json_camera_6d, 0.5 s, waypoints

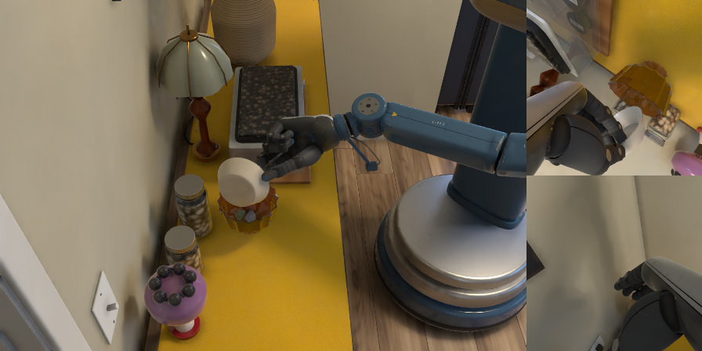R -25 -556 1321, -71 59 38, -23 -71 67, 136, tips 21 -15 175, 30 148 177, 6 149 178, -18 150 173, -40 147 146. L 7 -1 1267, -71 54 -46, 60 12 -79, 0, tips 20 -57 176, 32 -74 177, 8 -76 178, -15 -61 79, -31 -59 72. Camera 1972, -4 -68 -73
{"right": {"position": [-0.025, -0.556, 1.321], "rotation": [-0.668, -0.388, -0.635, -0.227, -0.706, 0.671], "gripper": 0.136, "thumb": [0.021, -0.015, 0.175], "index": [0.030, 0.148, 0.177], "middle": [0.006, 0.149, 0.178], "ring": [-0.018, 0.150, 0.173], "little": [-0.040, 0.147, 0.146]}, "left": {"position": [0.007, -0.001, 1.267], "rotation": [0.375, 0.832, 0.408, 0.601, 0.117, -0.791], "gripper": 0.000, "thumb": [0.020, -0.057, 0.176], "index": [0.032, -0.074, 0.177], "middle": [0.008, -0.076, 0.178], "ring": [-0.015, -0.061, 0.079], "little": [-0.031, -0.059, 0.072]}}

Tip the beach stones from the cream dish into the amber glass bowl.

{"right": {"position": [-0.025, -0.556, 1.321], "rotation": [-0.668, -0.388, -0.635, -0.227, -0.706, 0.671], "gripper": 0.136, "thumb": [0.021, -0.015, 0.175], "index": [0.030, 0.148, 0.177], "middle": [0.006, 0.149, 0.178], "ring": [-0.018, 0.150, 0.173], "little": [-0.040, 0.147, 0.146]}, "left": {"position": [0.014, -0.015, 1.264], "rotation": [0.379, 0.775, 0.506, 0.614, 0.198, -0.764], "gripper": 0.001, "thumb": [0.022, -0.086, 0.164], "index": [0.030, -0.061, 0.172], "middle": [0.007, -0.059, 0.168], "ring": [-0.015, -0.062, 0.079], "little": [-0.030, -0.059, 0.073]}}
